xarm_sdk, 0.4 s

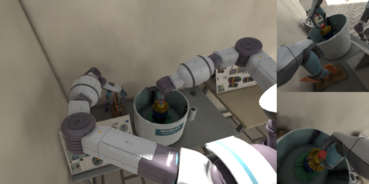R 653 152 284, 0 1 -100, 88 -47 0, 32, tips 18 30 153, 34 82 155, 8 84 154. L 758 436 261, -1 0 -100, 2 100 0, 58, tips 22 -19 153, 33 -97 155, 9 -97 154. Base. Camera -14 474 1021, 72 -18 -67, -27 -96 -3
right.set_servo_cartesian([653.3, 152.4, 284.3, -179.9, -0.3, 62.2])
right.set_gripper_position(231)
right.move_thumb(17.8, 30.3, 152.5)
right.move_index(34.1, 82.2, 154.5)
right.move_middle(8.4, 84.0, 154.1)
left.set_servo_cartesian([757.8, 436.3, 260.8, 179.8, -0.6, 178.9])
left.set_gripper_position(414)
left.move_thumb(21.7, -19.0, 153.2)
left.move_index(33.2, -97.3, 154.7)
left.move_middle(9.0, -97.5, 154.5)
base.move(0.0, 0.0, 0.0)

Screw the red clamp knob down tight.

right.set_servo_cartesian([652.5, 151.8, 284.5, -179.8, -0.3, 68.4])
right.set_gripper_position(125)
right.move_thumb(24.1, 46.9, 148.8)
right.move_index(32.2, 72.0, 151.7)
right.move_middle(8.6, 75.9, 151.4)
left.set_servo_cartesian([756.8, 436.4, 261.2, 179.7, -0.6, 178.9])
left.move_thumb(21.7, -18.7, 153.2)
left.move_middle(9.0, -97.2, 154.4)
base.move(0.1, -0.1, 0.0)
